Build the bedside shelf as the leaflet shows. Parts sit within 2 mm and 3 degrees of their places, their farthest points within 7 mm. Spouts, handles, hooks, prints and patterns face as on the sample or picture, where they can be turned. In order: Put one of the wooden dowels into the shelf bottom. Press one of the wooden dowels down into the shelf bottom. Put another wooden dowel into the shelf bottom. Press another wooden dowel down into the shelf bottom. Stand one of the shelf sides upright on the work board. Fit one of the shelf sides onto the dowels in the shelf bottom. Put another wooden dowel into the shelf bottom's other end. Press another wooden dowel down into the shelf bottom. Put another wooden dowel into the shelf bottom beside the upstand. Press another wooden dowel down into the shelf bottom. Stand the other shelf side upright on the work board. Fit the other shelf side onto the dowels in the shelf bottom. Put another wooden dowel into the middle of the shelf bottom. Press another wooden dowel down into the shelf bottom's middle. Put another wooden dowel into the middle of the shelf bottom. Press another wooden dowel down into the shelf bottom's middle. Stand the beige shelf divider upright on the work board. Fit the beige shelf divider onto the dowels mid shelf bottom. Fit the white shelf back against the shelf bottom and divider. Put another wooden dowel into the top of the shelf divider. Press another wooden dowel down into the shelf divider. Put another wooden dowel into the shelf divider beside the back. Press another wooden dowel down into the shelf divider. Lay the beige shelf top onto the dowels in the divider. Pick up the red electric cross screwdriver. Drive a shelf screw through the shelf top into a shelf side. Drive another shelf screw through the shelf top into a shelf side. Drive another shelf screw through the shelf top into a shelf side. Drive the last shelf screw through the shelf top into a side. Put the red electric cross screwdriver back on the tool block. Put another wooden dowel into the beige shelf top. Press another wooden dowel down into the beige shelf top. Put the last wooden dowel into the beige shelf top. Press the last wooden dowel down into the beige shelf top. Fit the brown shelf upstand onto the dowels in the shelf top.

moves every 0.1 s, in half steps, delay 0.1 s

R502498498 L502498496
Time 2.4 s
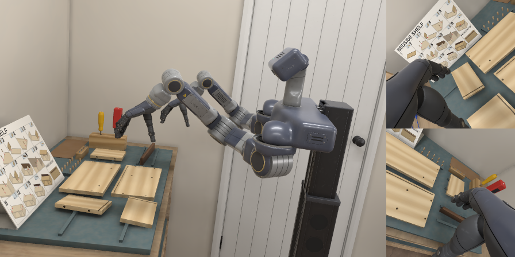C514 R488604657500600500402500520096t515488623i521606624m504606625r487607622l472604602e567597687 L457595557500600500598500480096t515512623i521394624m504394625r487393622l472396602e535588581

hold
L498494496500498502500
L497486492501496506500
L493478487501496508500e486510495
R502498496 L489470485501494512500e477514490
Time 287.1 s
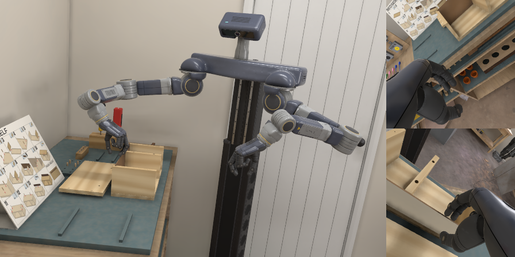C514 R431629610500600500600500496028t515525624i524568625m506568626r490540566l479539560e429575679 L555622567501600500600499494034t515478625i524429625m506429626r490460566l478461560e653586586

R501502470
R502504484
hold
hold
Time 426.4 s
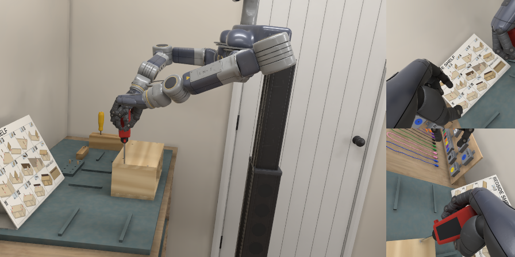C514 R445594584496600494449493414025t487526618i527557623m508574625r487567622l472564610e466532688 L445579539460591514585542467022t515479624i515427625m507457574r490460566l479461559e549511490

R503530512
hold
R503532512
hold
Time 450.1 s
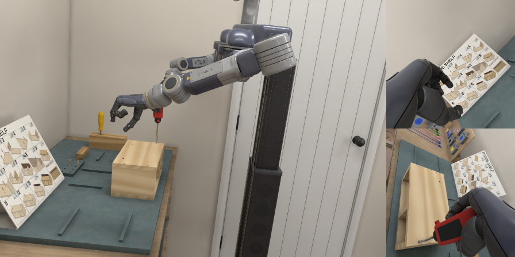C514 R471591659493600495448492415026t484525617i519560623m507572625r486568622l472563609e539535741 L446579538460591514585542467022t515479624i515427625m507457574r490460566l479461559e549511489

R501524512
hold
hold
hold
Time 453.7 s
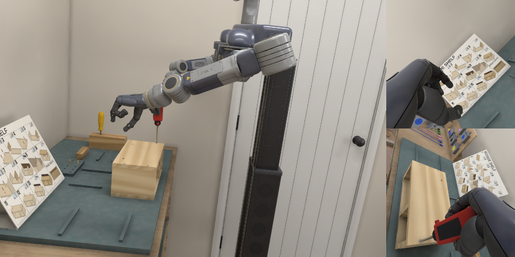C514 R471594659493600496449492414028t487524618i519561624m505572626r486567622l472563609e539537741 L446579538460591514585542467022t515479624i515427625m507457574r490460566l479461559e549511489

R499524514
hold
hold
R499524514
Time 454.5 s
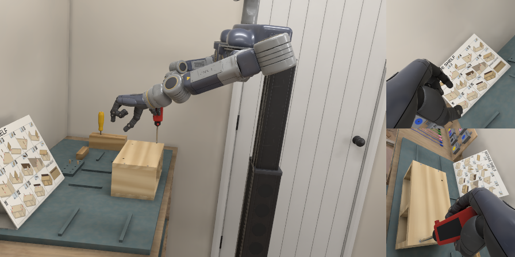C514 R471594659493600496449492414027t486524618i519561624m506572626r486567622l472563609e538537741 L446579538460591514585542467022t515479624i515427625m507457574r490460566l479461559e549511489

R498526516
hold
hold
hold
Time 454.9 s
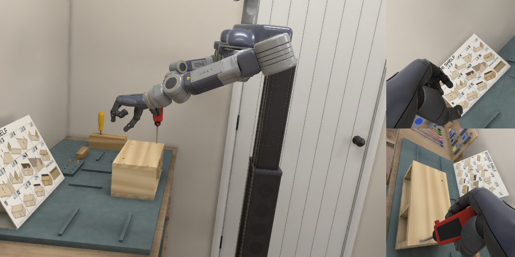C514 R471595659493600495450492414027t486524617i519561624m506572626r486567622l472563609e539537741 L446579538460591514585542467022t515479624i515427625m507457574r490460566l479461559e549511489

hold
hold
R498524516
hold
hold
hold
R498526516
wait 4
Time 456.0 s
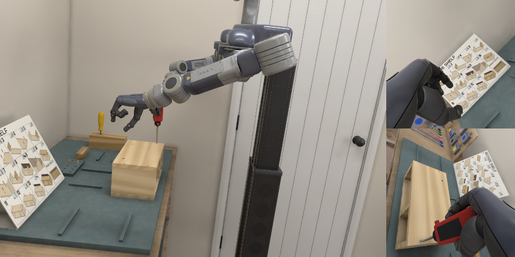C514 R471595659493600495450492414027t486524617i519560624m506572626r486567622l472563609e538537741 L446579538460591514585542467022t515479624i515427625m507457574r490460566l479461559e549511489

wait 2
R498520518t532549482i501479491r502491497
R498514516t531542487i501483493m499482494r502492498
R496504516t530535492i500487495m498484495r501493498
R499492514t528529496i497491497m497485496r501495499
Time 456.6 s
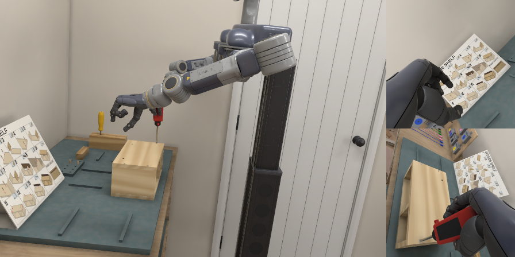C514 R471594660493600496450493414028t488524618i523560624m507573626r487567622l472563609e539537741 L445579538460591514585542467022t515479624i515427625m507457574r490460566l479461559e549511489

R501482510t524526497i498492497m497487497r501496499
R506476505t516525497i498490497m499488497r501498499
R504474498t506524495
R504482496t502522495i498486496m500488497r500501500
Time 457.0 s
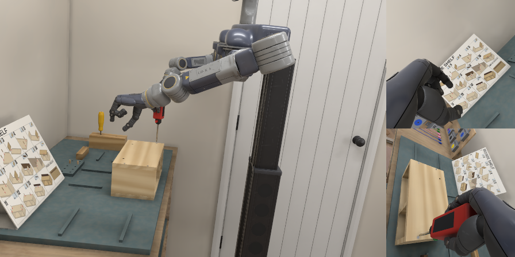C514 R470590662494600497448494415035t504521623i523569626m504574627r487564622l472563609e539535741 L445579539460591513585542467022t515479624i515427625m507457574r490460566l479461559e549511490

Ri498485496
R502496500t505520496m500488497
R502498502r501500500
Rt507519497i499487496m501489497
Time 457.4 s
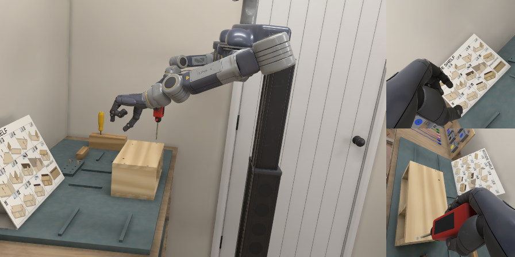C514 R470589661494600497447495415035t500521622i522568626m505574627r487565622l472563609e539534741 L445579539460591514585542467022t515479624i515427625m507457574r490460566l479461559e549511490

hold
hold
hold
R502500498t506519497
hold
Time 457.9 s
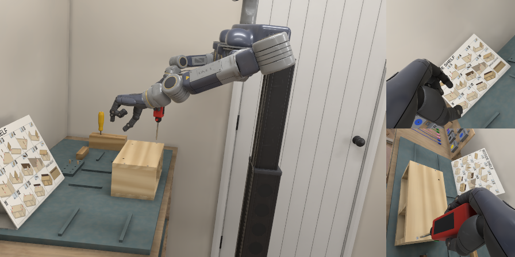C514 R470589661494600497447495415035t501521623i523567626m506574627r487565622l472563609e539534741 L445579539460591513585542467022t515479624i515427625m507457574r490460566l479461559e549511490

hold
hold
R493498505500504500500
R483498510500508500500
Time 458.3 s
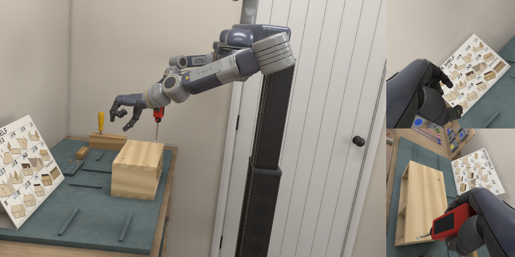C514 R470589661494600497447495415035t501521623i523567626m506574627r487565622l472563609e539534741 L445579539460591513585542467022t515479624i515427625m507457574r490460566l479461559e549511490

R464498518500516500500
R445498525500522500500e472490501
R428498533500530498500
R418496538500534498500
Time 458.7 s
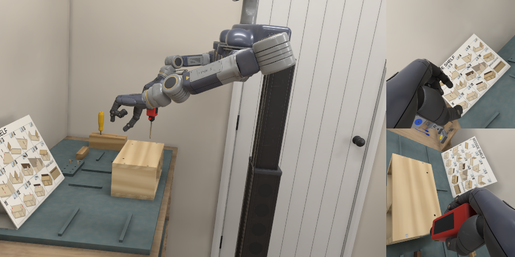C514 R460589666494600498436495423035t501521623i523567626m506574627r487565622l472563609e535533741 L445579539460591513585542467022t515479624i515427625m507457574r490460566l479461559e549511490

R414496540500536500500
R413496542500536500500e450492493
R415496542500536500500e449492491
R416496540500536500500e447494489
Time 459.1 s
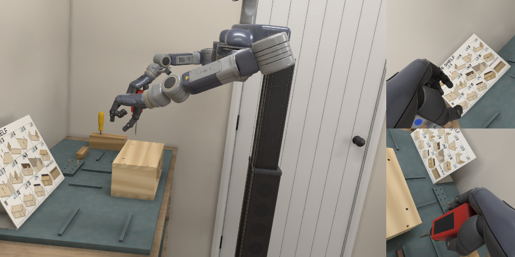C514 R440589675496600499418496443035t501521623i523567626m506574627r487565622l472563609e525532740 L445579539460591513585542467022t515479624i515427625m507457574r490460566l479461559e549511490

R414498540500536500500e445496486
R413498542500536500500e442494482
R413496542500536500500e444496480
R414498540500536500500e440498476
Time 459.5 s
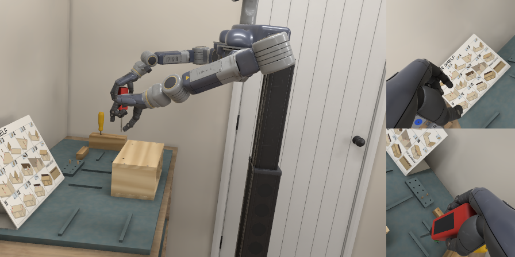C514 R421590683497600500405497468035t501521623i523567626m506574627r487565622l472563609e513531737 L445579539460591513585542467022t515479624i515427625m507457574r490460566l479461559e549511490

R416506538500536498500e439502472
R420516538500536498500e439506468
R422530538500534500500e441514464
R424544537502532500500e440520458
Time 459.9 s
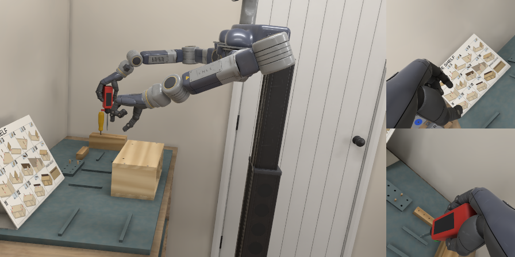C514 R402592692499600500400499494035t501521623i523567626m506574627r487565622l472563609e500531731 L445579539460591513585542467022t515479624i515427625m507457574r490460566l479461559e550511490

R426552537502530500500e435528449
R428558535502530500500e439532444
R432560533500530500500e440532436
R439556528500526500500
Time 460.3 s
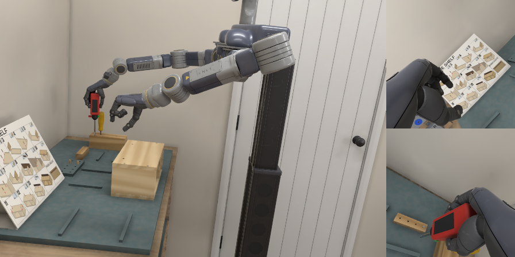C514 R385605699500600500402500517035t501521623i523567626m506574627r487565622l472563609e487537721 L445579539460591513585542467022t515479624i515427625m507457574r490460566l479461559e550511490

R453546523502520500500
R470536515502514500500
R487520509502508500500
R498510504
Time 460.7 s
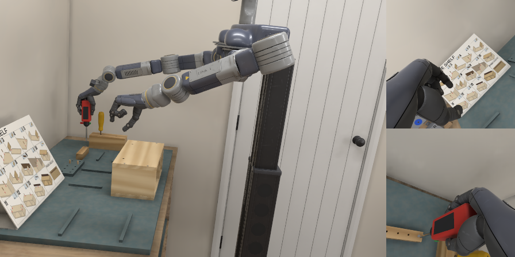C514 R375615703500600500405501531035t501521623i523567626m506574627r487565622l472563609e477543707 L445580539460591513585542467022t515479624i515427625m507457574r490460566l479461559e550511490

hold
hold
hold
hold
hold
